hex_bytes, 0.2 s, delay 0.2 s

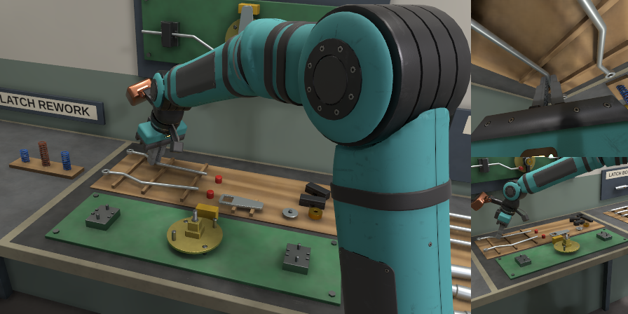R -184 454 872, -28 91 30, -74 0 -68, 7. Camera 480, 2 45 89, 100 -5 0

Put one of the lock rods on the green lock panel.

9948246817F080A7E8FFF
